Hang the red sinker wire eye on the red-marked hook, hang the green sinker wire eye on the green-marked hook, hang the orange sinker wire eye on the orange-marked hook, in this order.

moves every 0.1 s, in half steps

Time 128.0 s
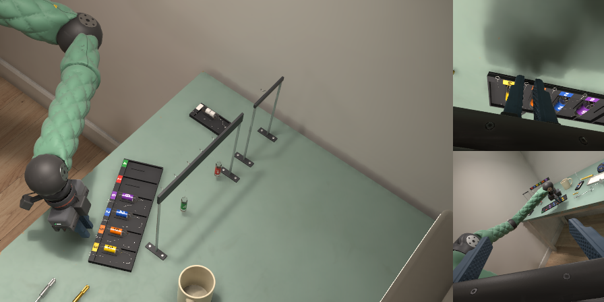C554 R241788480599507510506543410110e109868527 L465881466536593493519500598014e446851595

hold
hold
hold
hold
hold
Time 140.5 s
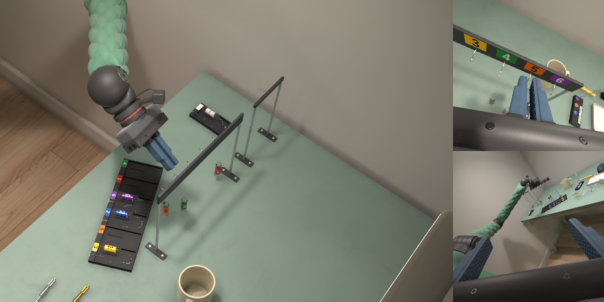C554 R241788480599507510506543410110e109868527 L511829479566556451451483414006e451829627

L500500500
L503504498
L505506496
L505508496e505484493
L508506497
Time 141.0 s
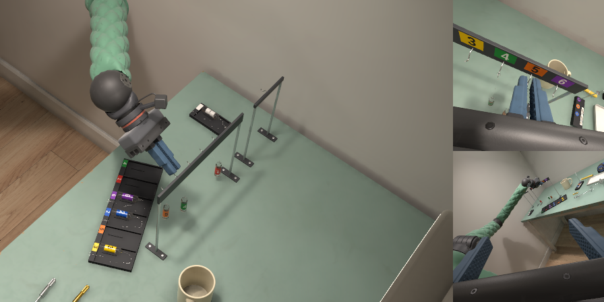C554 R241788480599507510506543410110e109868527 L512831478567556451451483414006e452827626

L508500497
L503498498
L502498499
L502498499
hold
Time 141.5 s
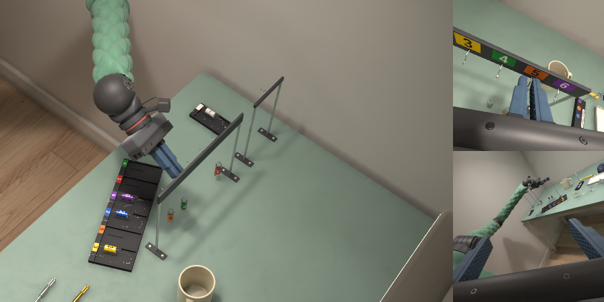C554 R241788480599507510506543410110e109868527 L514832477566556451451483414006e452826625

hold
L498496501
hold
hold
hold
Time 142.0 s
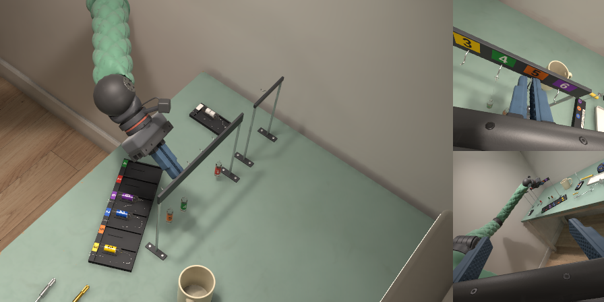C554 R241788480599507510506543410110e109868527 L514832477566556451451483414006e452826625

hold
hold
hold
hold
hold
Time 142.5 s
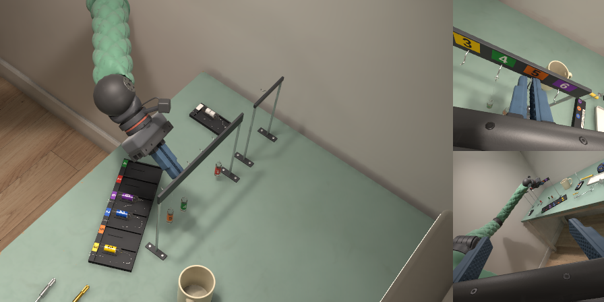C554 R241788480599507510506543410110e109868527 L514832477566556451451483414006e452826625

hold
hold
hold
hold
hold
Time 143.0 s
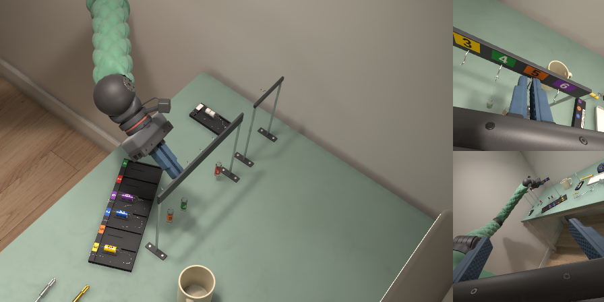C554 R241788480599507510506543410110e109868527 L514832477566556451451483414006e452826625

hold
hold
hold
L500496503500500500508
hold
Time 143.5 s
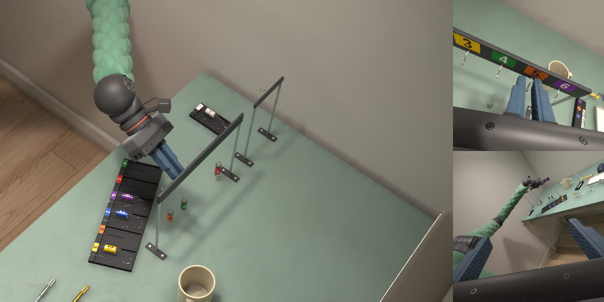C554 R241788480599507510506543410110e109868527 L514832477566557451451483414014e452826625

hold
hold
hold
hold
hold
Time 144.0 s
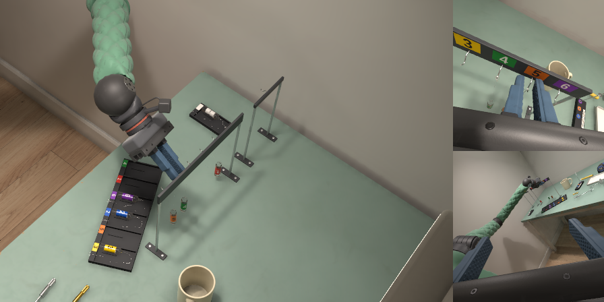C554 R241788480599507510506543410110e109868527 L514832477566557451451483414014e452826625

hold
hold
hold
hold
hold
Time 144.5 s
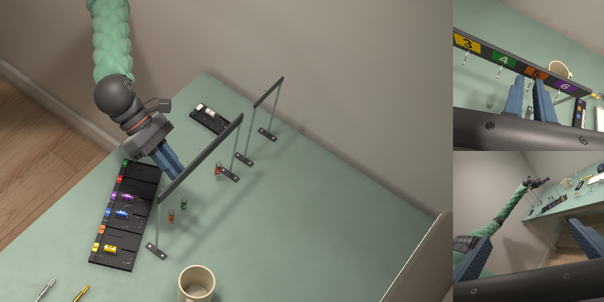C554 R241788480599507510506543410110e109868527 L514832477566557451451483414014e452826625

hold
hold
hold
hold
hold
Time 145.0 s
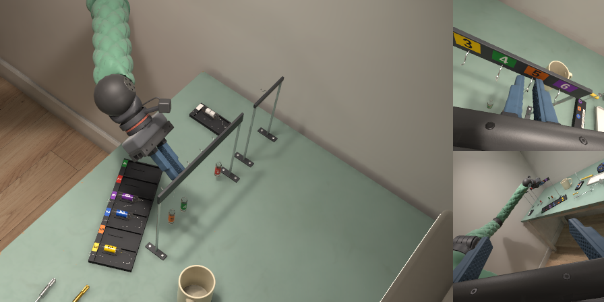C554 R241788480599507510506543410110e109868527 L514832477566557451451483414014e452826625

hold
hold
hold
hold
hold
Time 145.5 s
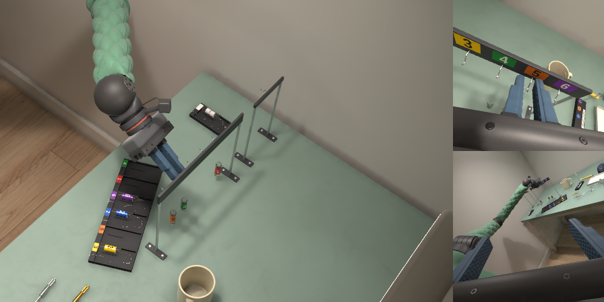C554 R241788480599507510506543410110e109868527 L514832477566557451451483414014e452826625

hold
hold
hold
hold
hold
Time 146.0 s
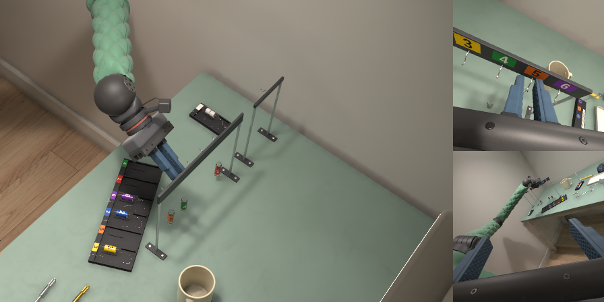C554 R241788480599507510506543410110e109868527 L514832477566557451451483414014e452826625

hold
hold
hold
hold
hold
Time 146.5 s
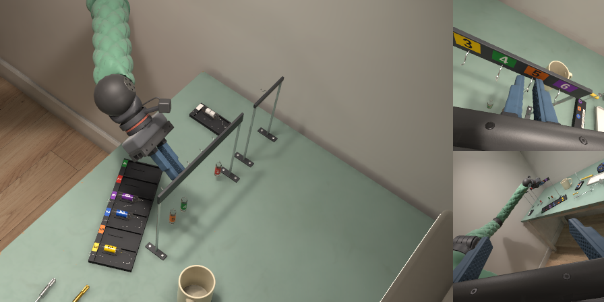C554 R241788480599507510506543410110e109868527 L514832477566557451451483414014e452826625

hold
hold
L492490506
L483482514
L467470523502500503500
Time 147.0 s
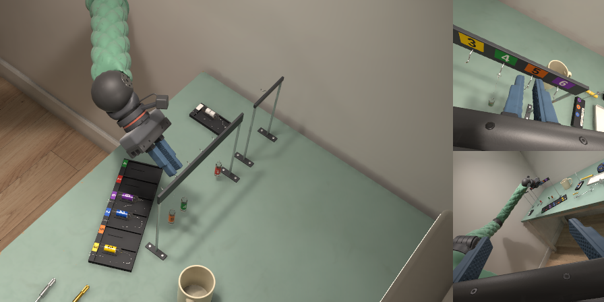C554 R241788480599507510506543410110e109868527 L512830479566557451451483414014e452827626

L453462534505500509500
L445458540511500517500
L444458542516500520500
L458468531514500517500
L474480518510500513500
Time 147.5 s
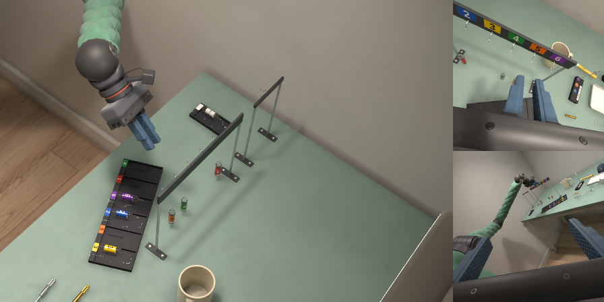C554 R241788480599507510506543410110e109868527 L499821488557570458454485413014e451829628

hold
hold
L497496502501500502500
hold
hold
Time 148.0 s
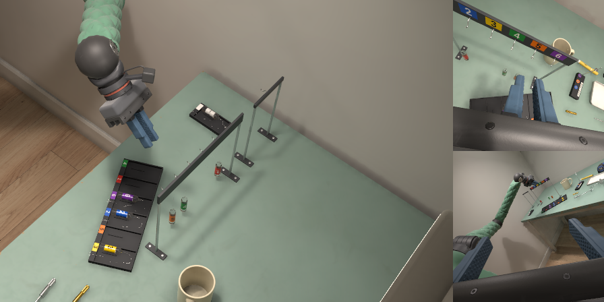C554 R241788480599507510506543410110e109868527 L499821488555572459454486412014e451828627

hold
hold
hold
hold
hold
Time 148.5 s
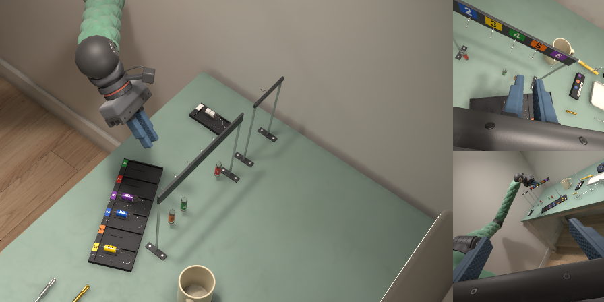C554 R241788480599507510506543410110e109868527 L499821488555573459454486412014e451828627

hold
hold
hold
hold
hold
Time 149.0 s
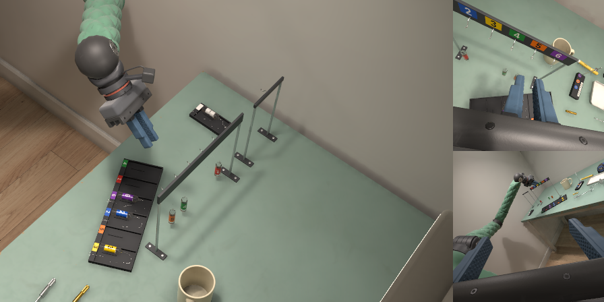C554 R241788480599507510506543410110e109868527 L499821488555573459454486412014e451828627

hold
hold
hold
hold
hold
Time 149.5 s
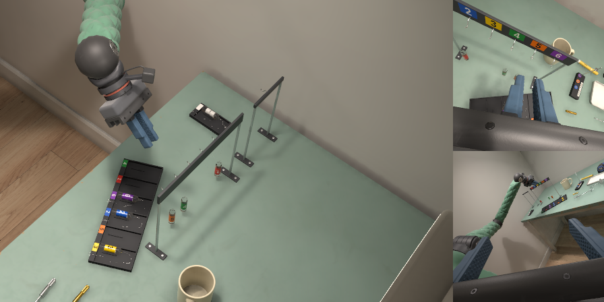C554 R241788480599507510506543410110e109868527 L499821488555573459454486412014e451828627

hold
hold
hold
hold
hold
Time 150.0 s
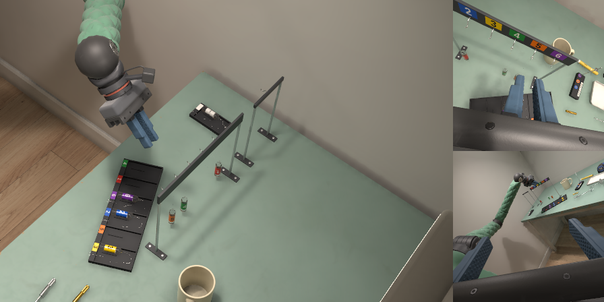C554 R241788480599507510506543410110e109868527 L499821488555573459454486412014e451828627

hold
hold
hold
hold
hold
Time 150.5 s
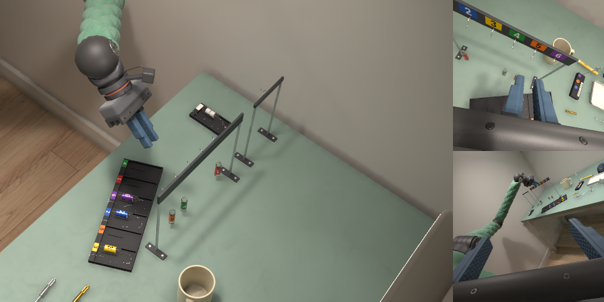C554 R241788480599507510506543410110e109868527 L499821488555573459454486412014e451828627

hold
hold
hold
hold
hold
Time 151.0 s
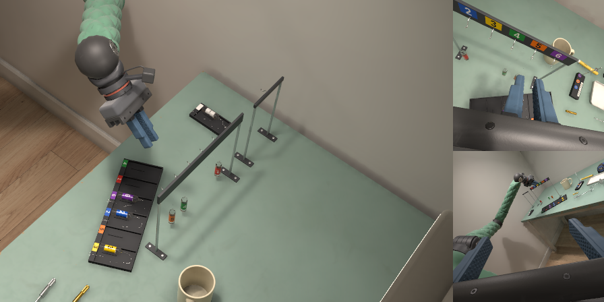C554 R241788480599507510506543410110e109868527 L499821488555573459454486412014e451828627

hold
hold
hold
hold
hold
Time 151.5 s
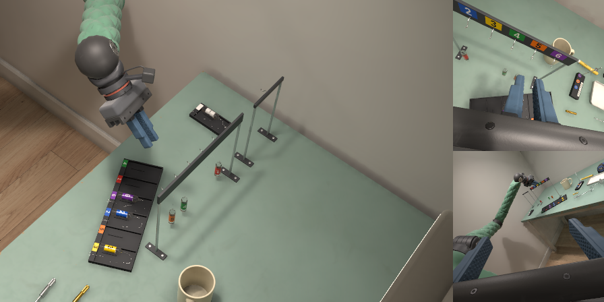C554 R241788480599507510506543410110e109868527 L499821488555573459454486412014e451828627

hold
hold
hold
hold
hold
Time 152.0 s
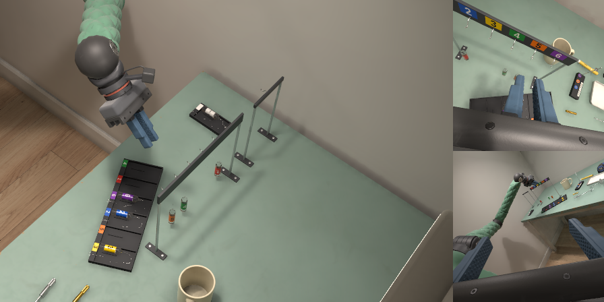C554 R241788480599507510506543410110e109868527 L499821488555572459454486412014e451828627

hold
hold
hold
hold
hold
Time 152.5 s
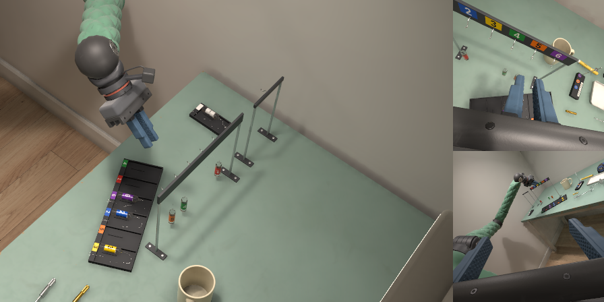C554 R241788480599507510506543410110e109868527 L499821488555573459454486412014e451828627

done
